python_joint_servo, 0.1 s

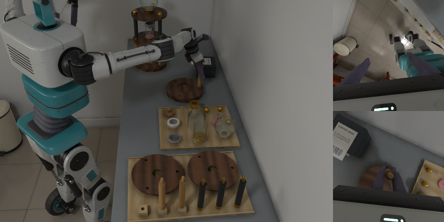R joints 93 25 -111 51 -92 65 -122, 692 -305 101, 29 -17 -94, -49 -87 0, 21. L joints 129 58 -98 116 -46 111 -115, 284 250 345, -26 0 -97, 0 -100 0, 128. Torso joints 397. Base. Camera -470 -1097 984, 58 52 -63, 67 -74 0
right.servo_j([1.623, 0.443, -1.941, 0.882, -1.612, 1.139, -2.125])
right.gripper.move(0.021)
left.servo_j([2.252, 1.009, -1.702, 2.019, -0.799, 1.933, -2.013])
left.gripper.move(0.128)
torso.move(0.397)
base.move(0.000, 0.000, 0.000)

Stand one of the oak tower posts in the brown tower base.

right.servo_j([1.609, 0.438, -1.941, 0.870, -1.613, 1.128, -2.129])
right.gripper.move(0.013)
left.servo_j([2.251, 1.007, -1.703, 2.018, -0.800, 1.933, -2.014])
